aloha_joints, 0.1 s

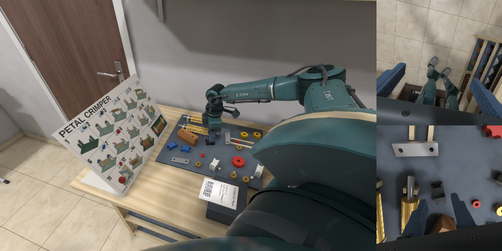R joints 76 74 -100 84 -92 65 139, 423 -491 62, 1 0 -100, -78 63 0, 40. L joints 101 76 -86 121 -80 101 -105, 360 329 298, 0 0 -100, 49 -87 0, 110. Torso joints 500. Base. Head -42 41. Camera 92 -56 586, 56 -51 -66, -67 -74 0
[1.771, 1.334, -1.507, 2.113, -1.397, 1.764, -1.833, 1.00, 1.320, 1.290, -1.754, 1.463, -1.598, 1.136, 2.435, 0.36, 0.500, 0.000, 0.000, 0.000, -0.733, 0.715]

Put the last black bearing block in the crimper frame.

[1.776, 1.332, -1.504, 2.112, -1.392, 1.770, -1.832, 1.00, 1.350, 1.270, -1.833, 1.440, -1.577, 1.085, 2.429, 0.36, 0.498, 0.000, 0.000, 0.000, -0.733, 0.715]
